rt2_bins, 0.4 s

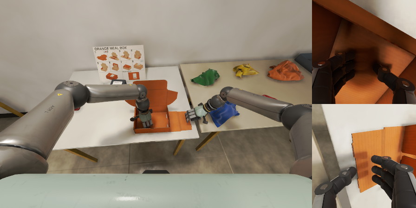R 526 -247 29, -2 49 -87, -4 87 49, 30, tips 0 -24 145, 23 23 146, 0 23 146, -23 23 146. L 504 72 20, 0 0 -100, 91 42 -1, 35, tips 0 26 144, 23 -26 146, 0 -26 146, -23 -26 146. Base. Head 0 54. Camera 123 -1 776, 58 0 -81, 0 -100 0

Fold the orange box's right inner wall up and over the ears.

0 128 132 128 139 128 129 194 128 128 128 128 128 128 128 128 128 128 128 128 128 128 128 128 128 128 215 128 128 128 128 128 128 128 128 128 128 128 128 128 128 128 128 128
